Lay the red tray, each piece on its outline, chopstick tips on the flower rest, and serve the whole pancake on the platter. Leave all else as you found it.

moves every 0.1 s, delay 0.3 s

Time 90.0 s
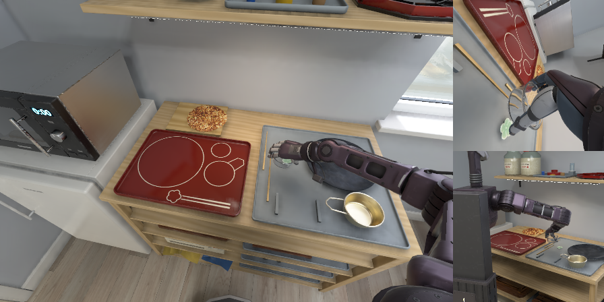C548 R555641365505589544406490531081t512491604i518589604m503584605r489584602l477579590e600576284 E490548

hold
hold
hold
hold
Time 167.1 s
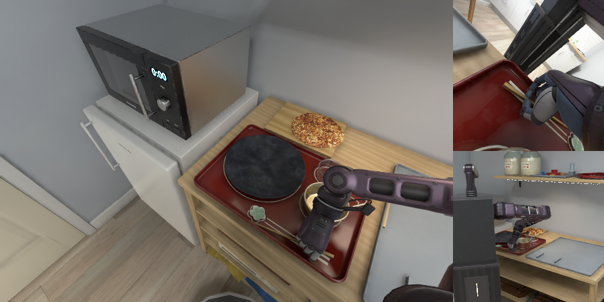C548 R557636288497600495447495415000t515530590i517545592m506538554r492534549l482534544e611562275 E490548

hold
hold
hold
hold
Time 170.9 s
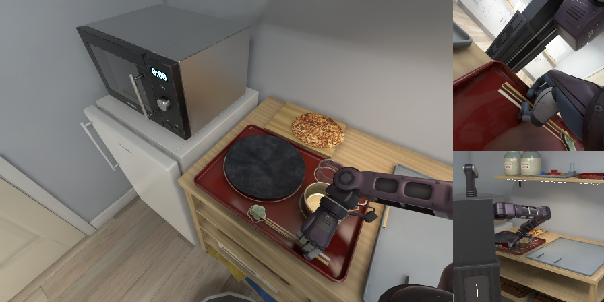C548 R554633287474595482441469426008t515523591i515551592m506538553r492535547l482535543e612563272 E490548

R501468501m500500505r500499503l501499504
R500479501m500500504r500500502l500500503
R500490501m500499504r500500502
hold
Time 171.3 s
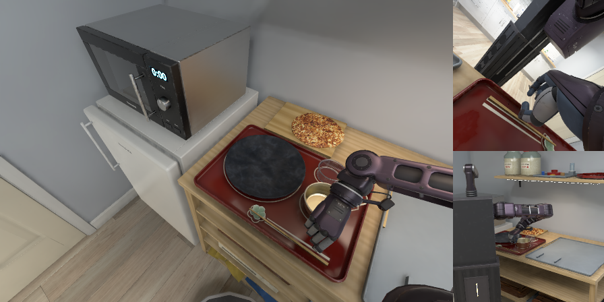C548 R555619288474595482440470426006t515526591i515552592m506537558r492534551l482534546e614557268 E490548

Rr500500502l500500501
Rr500500502
Rr500500502l501499502
Rt510504502i499508503m499500505r500500503
Rt528518499i499530508m498508526r499500515l500499505
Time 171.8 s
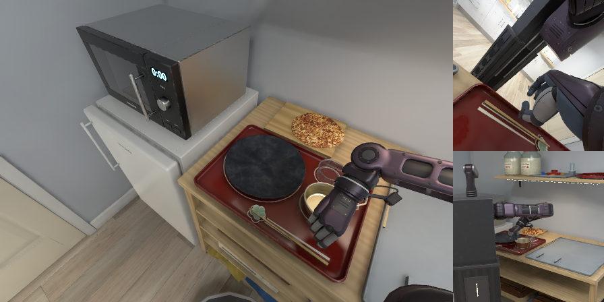C548 R555616288474595482440469426005t515526591i515552592m506536562r492534554l482534549e615557267 E490548

Rt538533490i503551502m497544543r497522541l497506524
Rt531544478i504557488m498581526r493565539l490534537
Rt510546470i507540482m500582501r494583515l483564521
Rt494534476i506519486r496566491l483561502
Rt492518486i504503497m501521485l494541486
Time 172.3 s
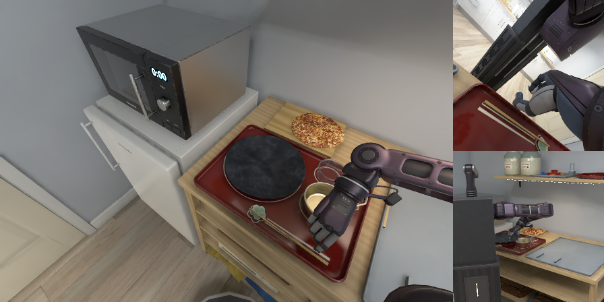C548 R555616288474595482440469426014t547546589i515590600m503556599r491539584l484534564e615557267 E490548

Rt495503499i499490509m500501499r500509493l500511493
Rt498488508i493466522m499464516r501486508l502498501
Rt491475513i492440522m500424504r503441511l506466512
Rt480465509i495434512m502419473r506419484l512439496
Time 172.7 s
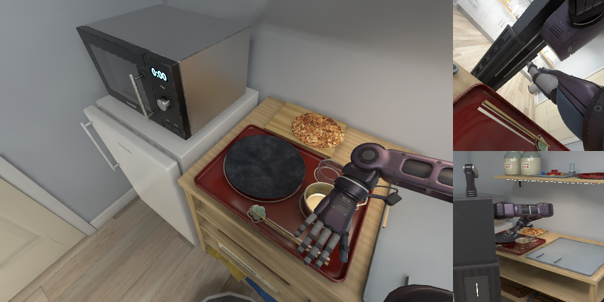C548 R555616288474595482440469426024t551585562i522619584m504625590r485616588l465597578e615557267 E490548

Rt473463498i499455502m502446461r506435462l513441473
Rm502482471r504470459l506464464
Rt487484497l503490477
Rt495494498i500498500m500499495l504500493
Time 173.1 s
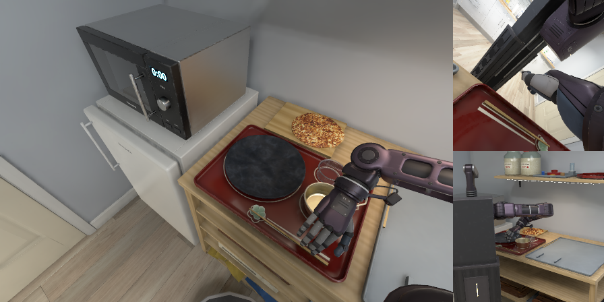C548 R555616288474595482440469426000t536559574i513556608m504544585r489548589l477553584e615557267 E490548

Rt497497498i500495499m500500495r500500497l501501497
B496497502
Rt498499499 B490493504
B482487507
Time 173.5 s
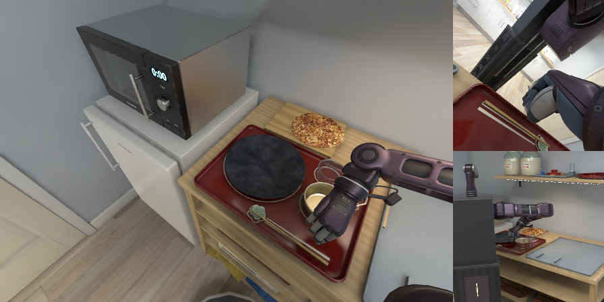C548 R555616288474595482440469426000t520539569i514545606m505537566r492533557l480532553e615557267 E490548

B475482510
B469477513
B463473515
B458469517
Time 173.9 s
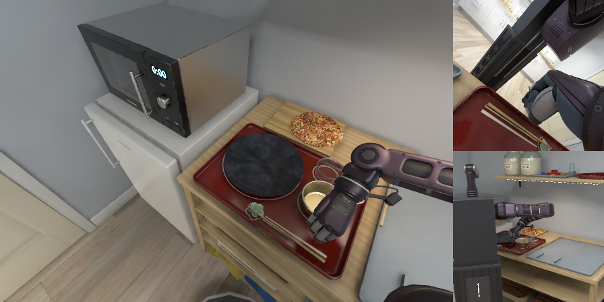C548 R556616288474595481440469426000t518537567i514540605m505537562r492533556l481533551e617557265 E490548

B453465519
B450462521
B448460522
B445459522
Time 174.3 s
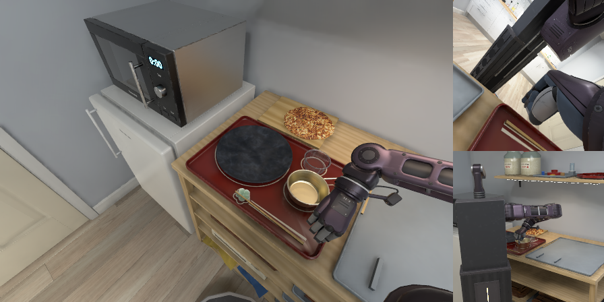C548 R556616288474595481440469426000t517537567i514540605m505537562r492533556l481533551e615557266 E490548

B445459522
B445459523
B446459523
R499500500 B448461521
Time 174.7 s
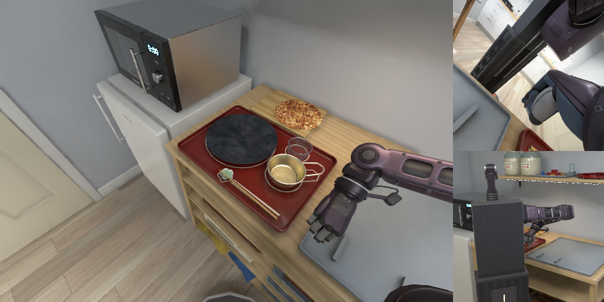C548 R556616288474595481440469426000t517537567i514540605m505537562r492533556l481533551e615557267 E490548

B451463520
B454466519
B459470517
B465474514
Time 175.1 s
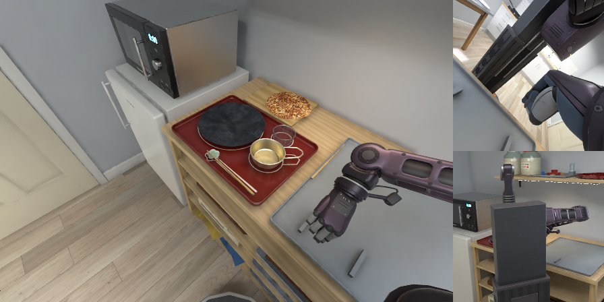C548 R555616288474595482441469426000t517537567i514540605m505537562r492533556l481533551e614557267 E490548

B471478512
B477483510
B484489507
B491494503
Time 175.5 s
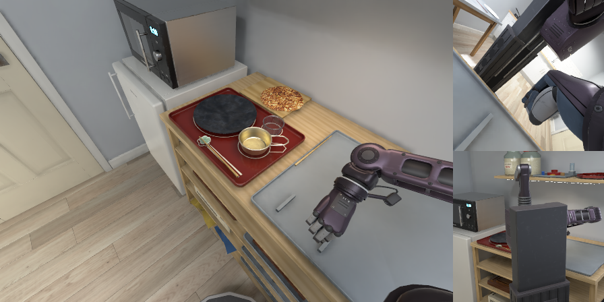C548 R555616288474595482440469426000t517537567i514540605m505537562r492533556l481533551e615557267 E490548

hold
hold
hold
hold
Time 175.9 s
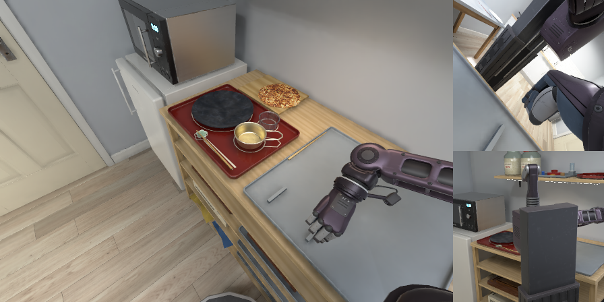C548 R555616288474595482441469426000t517537567i514540605m505537562r492533556l481533551e614557268 E490548

hold
hold
hold
hold
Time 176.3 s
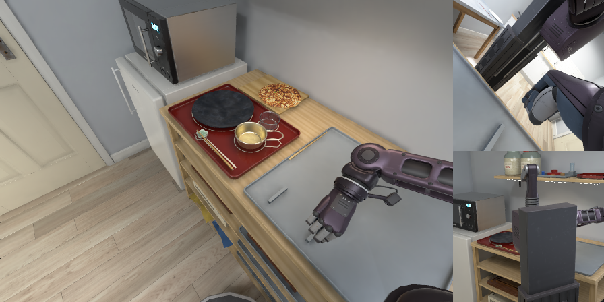C548 R555616288474595482440469426000t517537567i514540605m505537562r492533556l481533551e615557267 E490548

R501499506500504500500
R504499513500509500500
R506498520500513499500
R507498524499516499500
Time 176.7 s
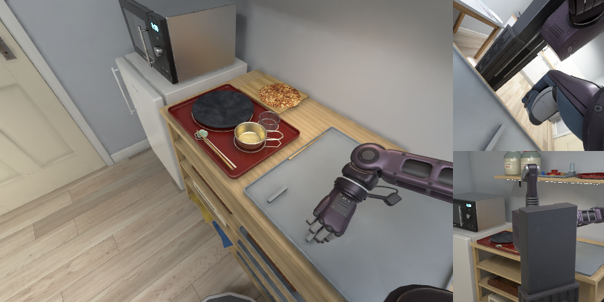C548 R555616288474595482440469426000t517537567i514540605m505537562r492533556l481533551e615557267 E490548

R507498528499518499500
R508498529500519499500
R508498529500519499500
R509498529500519500500
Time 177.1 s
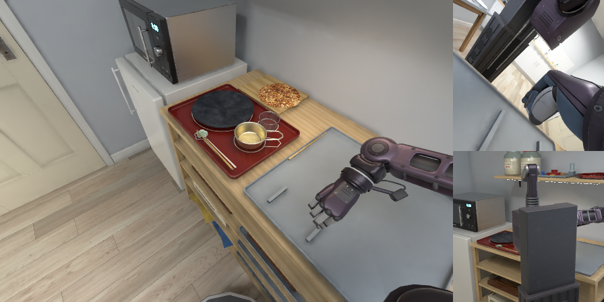C548 R558615297471595486426469440000t517537567i514540605m505537562r492533556l481533551e615556266 E490548

R508499529500519500500
R508500529500519499500
R508501528499519499500
R508501529499519499500
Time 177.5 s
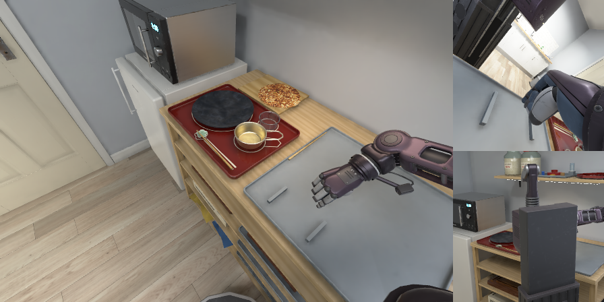C548 R563615311469595495411469465000t517537567i514540605m505537562r492533556l481533551e615556266 E490548

R508501529500519499500
R508500529500519500500
R508501529500519500500
R508501529499519500500
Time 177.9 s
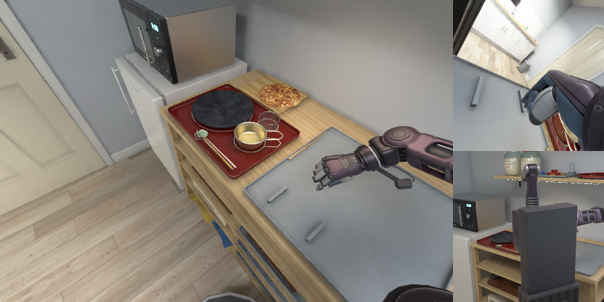C548 R566615322469595501405470488000t517537567i514540605m505537562r492533556l481533551e614557267 E490548

R508502529499519500500
R508502529500519499500
R508502529500519499500
R508502528500519500500
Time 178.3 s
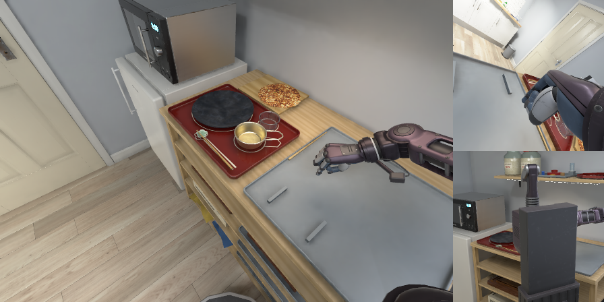C548 R570616334470595508406469514000t517537567i514540605m505537562r492533556l481533551e614558269 E490548

R508502529499520500500
R507502529499519500500
R507503529500519500500e495501511
R507504528500519500500
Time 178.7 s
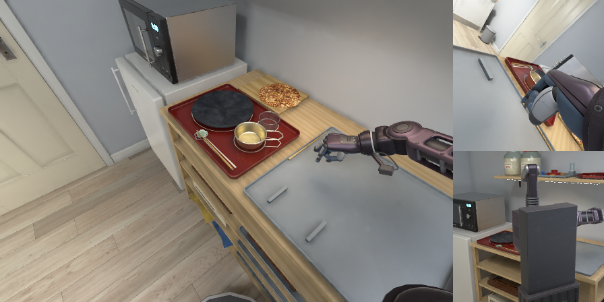C548 R574617347474595515413470539000t517537567i514540605m505537562r492533556l481533551e612559272 E490548

R508504529500519500500
R508505529500519500500
R507504527500518500500
R506503524500517500500
